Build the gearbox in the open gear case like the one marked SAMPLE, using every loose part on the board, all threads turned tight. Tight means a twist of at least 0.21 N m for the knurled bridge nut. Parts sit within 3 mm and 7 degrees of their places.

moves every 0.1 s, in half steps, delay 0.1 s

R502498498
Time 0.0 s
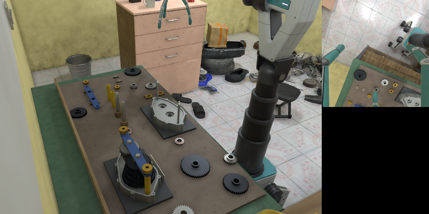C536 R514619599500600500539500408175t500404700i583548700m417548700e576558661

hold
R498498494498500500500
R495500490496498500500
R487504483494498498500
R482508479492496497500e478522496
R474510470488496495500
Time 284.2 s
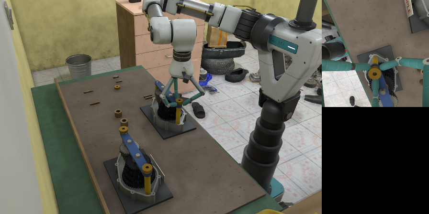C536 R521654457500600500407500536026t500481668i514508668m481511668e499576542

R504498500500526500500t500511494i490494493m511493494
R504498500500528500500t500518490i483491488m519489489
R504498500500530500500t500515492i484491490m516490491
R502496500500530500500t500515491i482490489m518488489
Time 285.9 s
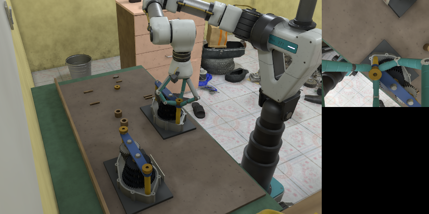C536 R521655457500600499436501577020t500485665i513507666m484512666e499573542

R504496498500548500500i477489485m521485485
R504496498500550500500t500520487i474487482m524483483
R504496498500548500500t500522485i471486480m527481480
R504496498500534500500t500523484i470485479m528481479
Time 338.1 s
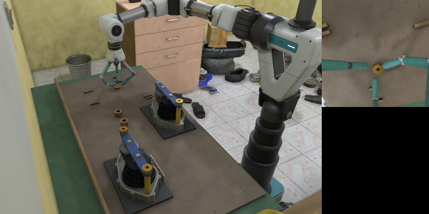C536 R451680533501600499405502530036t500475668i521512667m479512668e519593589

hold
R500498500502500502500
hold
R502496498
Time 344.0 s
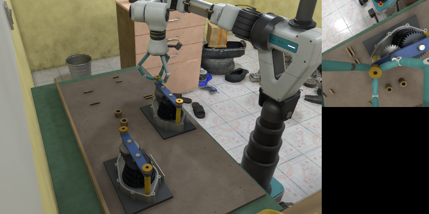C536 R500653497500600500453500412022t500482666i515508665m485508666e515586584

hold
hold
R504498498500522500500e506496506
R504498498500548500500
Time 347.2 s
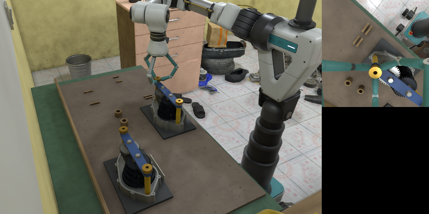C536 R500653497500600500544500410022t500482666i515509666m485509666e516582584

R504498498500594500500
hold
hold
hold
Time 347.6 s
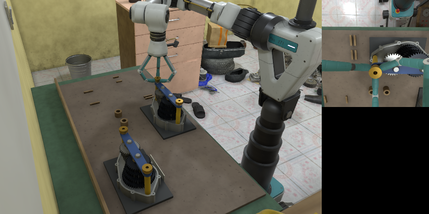C536 R500654497500600500495500400022t500483666i515509666m485509667e516582584

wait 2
Rt500503499i496498498m504497498
R504496500502494500500t500501500i499500500m501500500
R504496500502474500500t500499500i501500500m499500500
R504498498500450500500t500498500i501501500m499501500
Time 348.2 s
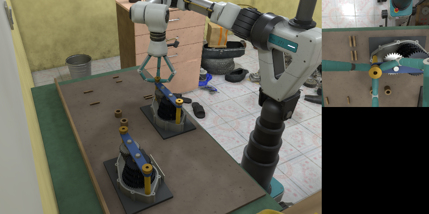C536 R500653497501600500496500400024t500482667i516509667m484509667e515582584

R504498498500416500500t500498500i502501500m499501500e504500504
R502498500500390502500t500498500i502501500m499502500
R502496500500372502500t500498499m499501499
R502498498500364500500t500499500
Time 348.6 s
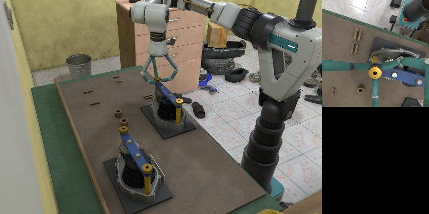C536 R500653497500600500544500410029t500479667i518510667m482510667e516582584

R504498498500362500500t500499500i501501500m499501500e504506506
R502498500500360500500t500499501i501501501
R504496500500360502500i501501501
R504496500500360502500m499500501
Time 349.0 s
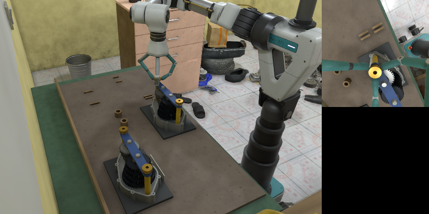C536 R500653497500600500595500470031t500478667i519511667m481511667e516583584

R502498500500362500500i501500500e504506504
R502498498500362500500
R502498498500362500500
R504498498500360500500e504506506
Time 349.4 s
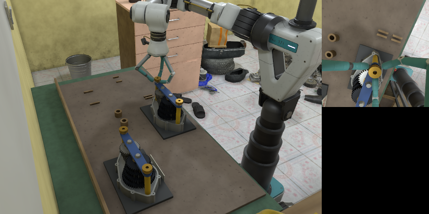C536 R500653497500600500588500548032t500477667i520511667m480511668e515584584

R504498500500360502500
R502496500500360502500
R502496500500362500500e505502508
R502498500500362500500
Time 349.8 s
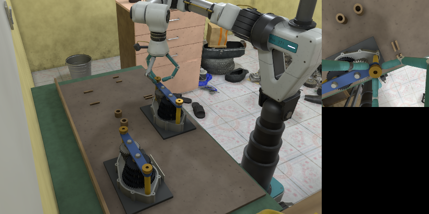C536 R500653497500600500525500597033t500477667i520511667m480511668e516584584

R502498498500362500500
R504498498500360500500
R502498498500360500500e504504506
R502498500500360500500
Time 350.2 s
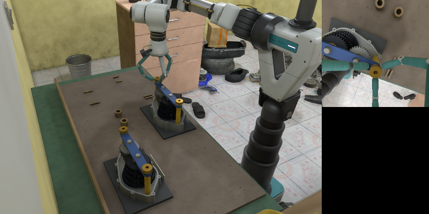C536 R500653497500600500447500585033t500477667i520511667m480511668e515585584

R502496498500362500500
R504496498500362500500
R504498498500362500500e504502506
R502498498500360500500
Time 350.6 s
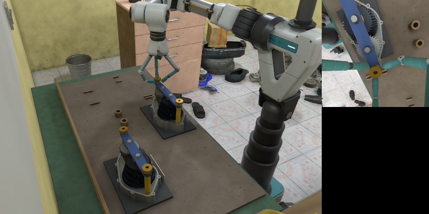C536 R500653497501600500402501520033t500477667i520511667m480511668e515585584

R502498500500360500500
R502498498500360500500
R502498498500362500500
R504498500500368500500e504504504
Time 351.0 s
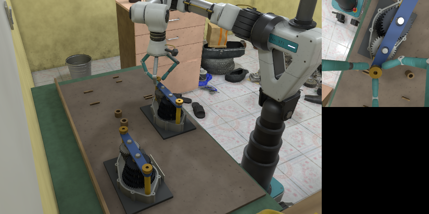C536 R500653497501600500418501443033t500477667i520511667m480511668e515586584

R504496500500406500500
hold
hold
R502498498500496500500
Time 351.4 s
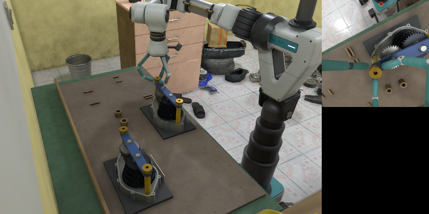C536 R500653497501600500456501410033t500477667i520511667m480511668e515585584

hold
hold
hold
R502498498500502502500t500505500i496498500m505498500
R502498498500508502500
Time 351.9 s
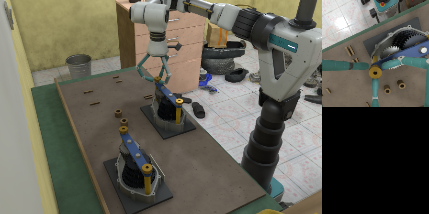C536 R500653497501600500457500410031t500478667i519511667m481511668e515585584

R502498498500526500500i496498500m504498500
R504496500500550500500t500501499i498499499m502498498
R504496500500584500500t500505497i495497497m506496496
R504496500500612500500t500508495i491495495m509494494e507498509
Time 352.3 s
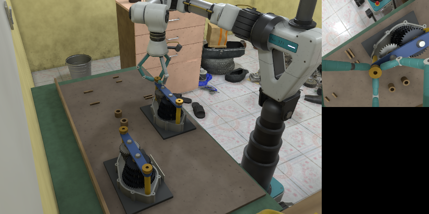C536 R500653497501600500436500423024t500482667i516509667m484510667e515586584

R504498498500630500500t500507496
R504496498500636500500t500506497m507494496
R504496498500638500500t500506498i492496497m507495497
R504496498500638500500t500507497i492496496m508494496e506500506
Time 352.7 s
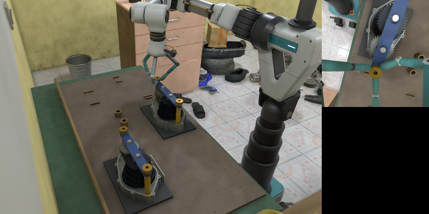C536 R500654497501600500401501489022t500483666i515509667m485509667e515585584

R504496498500640500500t500508496i490495495m509493495
R502496498500640500500m510493495
R502496500500640500500m509493495
R504496500500640500500t500507497i491496496m508494496e506498504
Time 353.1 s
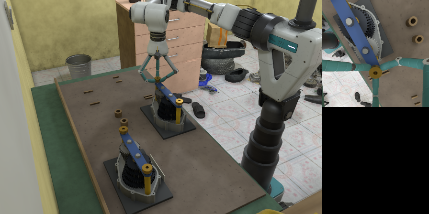C536 R500654497501600499424501565022t500483666i515509667m485509667e515585584

R504496500500640500500t500506497i492496496
R504496498500640500500m507495496
R504496500500640500500i493496496
R504496498502638500500t500505497i493497496m506495496e502496502
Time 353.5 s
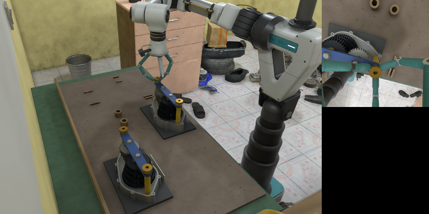C536 R500654497500600499495501600022t500483667i515509667m485509667e516585585

R504496498502638500500m506495497
R504496498500638500500
R504496500500640500500t500507497i491496496m507494496
R504496500500640500500i491496495m508494495e506496504
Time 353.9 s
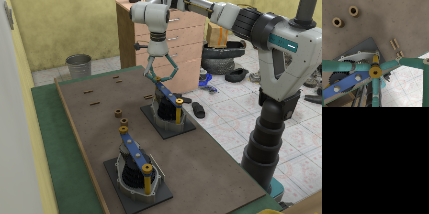C536 R500654497500600500569500573022t500482666i516509667m485509667e516584584

R504496498502640500500
R504496498502640502500m508494496
R504496498500640502500i492497496m507495496
R504496498500640500500
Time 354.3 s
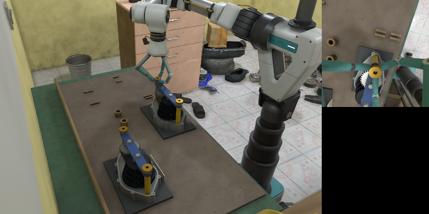C536 R500654497500600500600500500022t500482667i515508667m485509667e515583584

R504496498500640500500t500506497e504496504
R502496498500640500500i493497496
R504496498500638500500
R504496498500638500500
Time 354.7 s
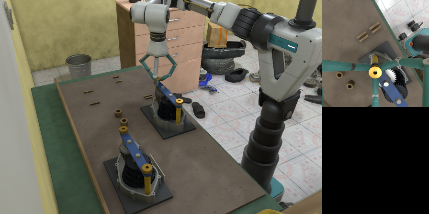C536 R500654497500600500568500427022t500482667i515509667m485509667e516582584

R504496500500640500500
R504496498500632500500e504498502
R504496498500594500500
R504494498500550500500
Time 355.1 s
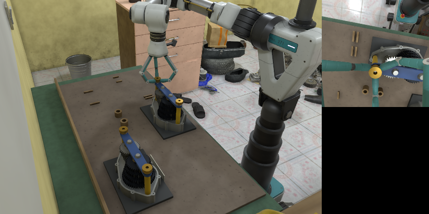C536 R500654497500600500501500400022t500482667i515509667m485509667e516582584

Rt500504498i495498498m505496498
Rt500505498i494497497m506495497
Rt500504498i495498498m505496497
hold
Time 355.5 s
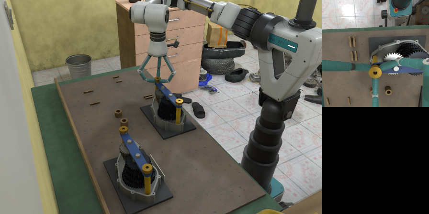C536 R500654497501600500493500400023t500482667i515509667m484509668e516582584

R502496500t500502499i498499499m503498499
R502498500500498500500t500501500i500499500m501500500
R502498500500484500500t500499500i501500500m499500500
R504498498500464502500t500498500i501501500m498501500
R504498498500434502500t500497499i502501499
R504498498500402502500t500497500i502501500m498502500
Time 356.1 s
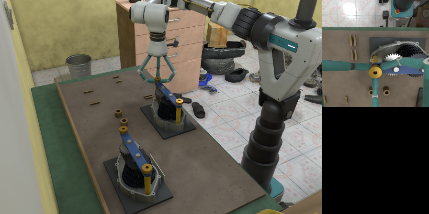C536 R500654497500600500506500400026t500480667i517510668m483510668e516582584

R502498500502378500500t500498500i502501500e502506504
R502498500502366500500i502501500m498501499
R502498500500362500500
R504498498500362500500m499500500e504504504
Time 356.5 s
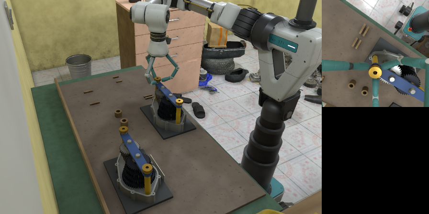C536 R500654497500600501568500427032t500478667i519511667m481511668e515583584

R504498500500360500500
R504498498500360500500
R504498498500360500500
R502498500500362500500e505502508
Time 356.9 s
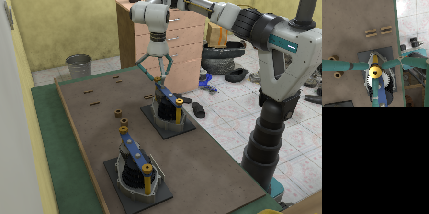C536 R500654497500600500600500499032t500478667i520511667m480511668e515584584

R502496500500362502500
R502496500500360502500
R504498498500360500500
R502498500500360500500
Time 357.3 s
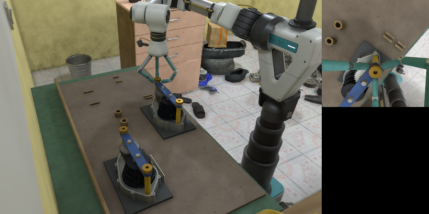C536 R500654497499600500569500572032t500478667i520511667m480511668e515584584

R502498500500362500500e505506508
R502496500500362500500
R504496498500360500500
R504498498500360500500
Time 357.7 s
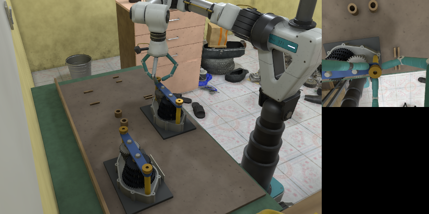C536 R500654497500600500496500600032t500478667i520511667m480511668e515584584

R502498498500360500500e504504506
R502498500500362500500
R502496498500362500500
R504498498500360500500
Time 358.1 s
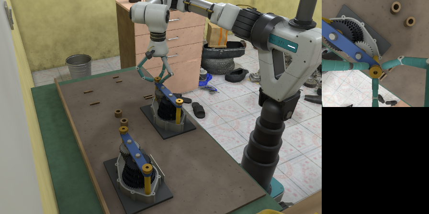C536 R500654497500600500424500565032t500478667i520511667m480511668e515585584

R502498498500360500500e504504506
R502498500500360500500
R502498500500360500500
R504498498500360500500e504500504
